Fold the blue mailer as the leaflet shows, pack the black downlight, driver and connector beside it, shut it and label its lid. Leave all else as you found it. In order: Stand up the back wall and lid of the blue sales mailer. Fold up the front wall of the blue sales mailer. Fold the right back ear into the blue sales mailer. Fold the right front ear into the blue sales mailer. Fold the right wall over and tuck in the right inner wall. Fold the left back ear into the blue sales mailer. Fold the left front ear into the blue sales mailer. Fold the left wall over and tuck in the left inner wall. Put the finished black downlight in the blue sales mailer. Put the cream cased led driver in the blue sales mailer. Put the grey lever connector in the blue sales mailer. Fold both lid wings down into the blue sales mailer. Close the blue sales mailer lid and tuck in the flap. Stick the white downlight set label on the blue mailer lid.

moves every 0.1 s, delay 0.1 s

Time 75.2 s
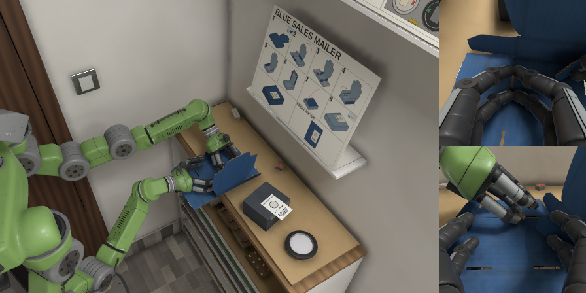C547 R486782486582523553555500416096t519444646i518556647m482556647r482444647e401793389 L508787492549568445425501434000t518507646i518494646m482495644r482508645e409750492

R462497476
R459498475500499500500
R466499482500498500500
R471501487500498500500
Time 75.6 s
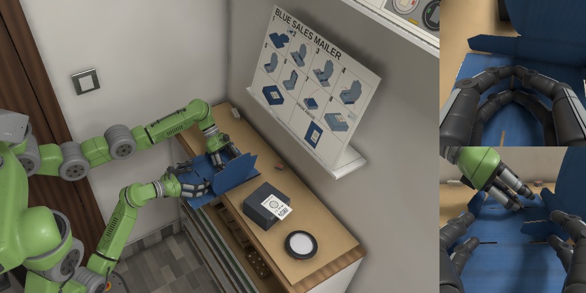C547 R474782479581523554556500417096t519444646i518556647m482556647r482444647e395794379 L508787492549568445425501434000t518507646i518494646m482494645r482507645e409750492

R471501488500497500500
R469501492500496500500
R468502499500494500500
R472504514500494500500
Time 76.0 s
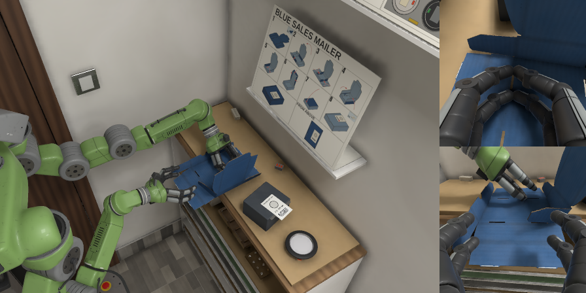C547 R460782474578523558560500420096t519444646i518556647m482556647r482444647e391794368 L508787492549568445425501434000t518507646i518494646m482494645r482507645e409750492

R480506526500495500500
R499506529500497500500
R516506523
R522504507500502500500
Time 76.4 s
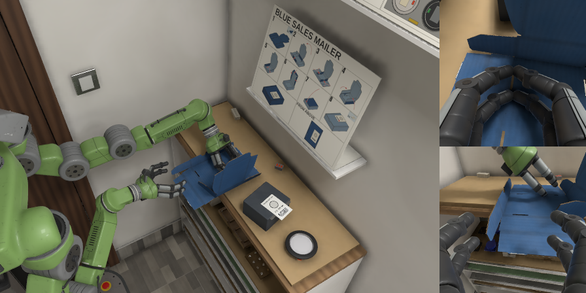C547 R454784482575522563564500423096t519444646i518556647m482556647r482444647e392795372 L508787492549568445425501434000t518507646i518494646m482494645r482507645e409750492

R520501492501505500500
R518499483500507500500
R518498482500507500500
R523498488500506500500
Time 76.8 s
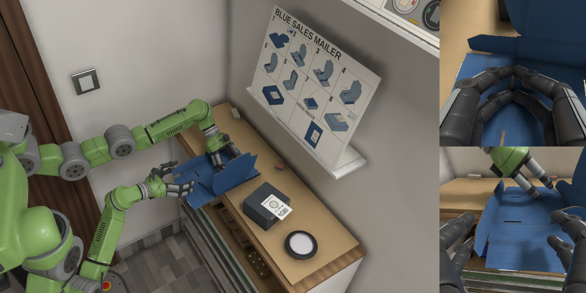C547 R464784480579522557559500419096t519444646i518556647m482556647r482444647e393795375 L508787492549568445425501434000t518507646i518494646m482495645r482507645e409750492

R529498496500504500500
R534497506
R536496513
R536497518
